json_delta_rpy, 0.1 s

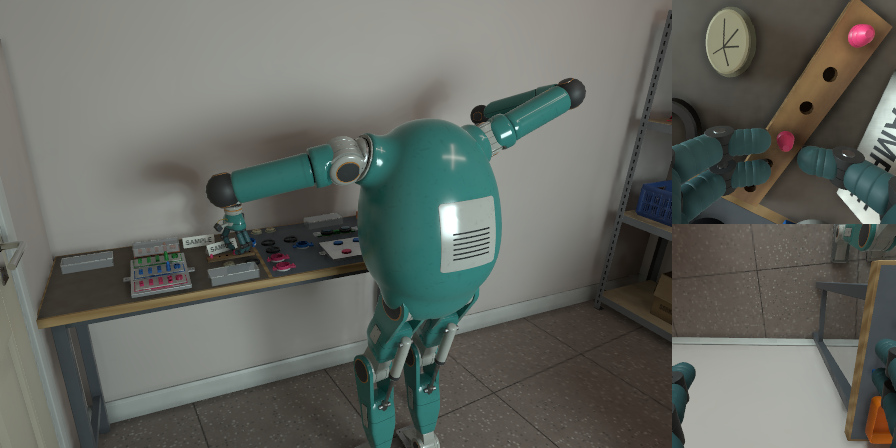R 251 -422 221, 0 -1 -100, 0 100 -1, 126, tips 0 -75 146, 12 74 147, -12 74 147. L 412 454 16, 1 0 -100, 89 46 1, 17, tips 0 17 130, 12 -16 130, -12 -16 130. Base. Camera -1058 795 722, 83 -41 -38, -44 -90 1

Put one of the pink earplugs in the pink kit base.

{"left": {"position": {"x": 0.1, "y": 0.2, "z": -2.0}}}
